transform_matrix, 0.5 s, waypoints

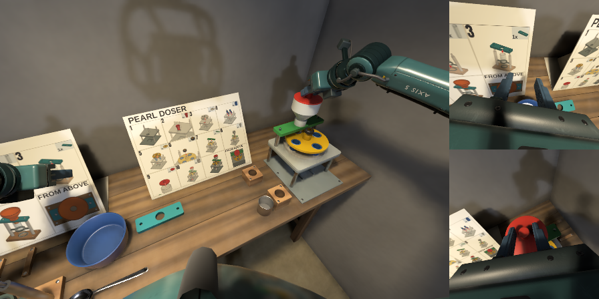R 657 -347 315, 75 6 -66, 8 -100 0, 34. L 453 385 223, 71 4 -71, 5 -100 -1, 44. Base. Camera 112 -8 578, 74 -7 -67, -10 -99 0
right matrix: 0.659 0.078 0.748 0.657 0.048 -0.997 0.061 -0.347 0.750 -0.004 -0.661 0.315; gripper: 0.034
left matrix: 0.706 0.050 0.707 0.453 0.031 -0.999 0.040 0.385 0.708 -0.006 -0.706 0.223; gripper: 0.044
base: 0.000 0.000 0.000

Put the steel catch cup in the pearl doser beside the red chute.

right matrix: 0.660 0.069 0.748 0.640 0.037 -0.998 0.060 -0.339 0.750 -0.012 -0.661 0.340
left matrix: 0.707 0.047 0.706 0.453 0.030 -0.999 0.037 0.385 0.707 -0.005 -0.707 0.223
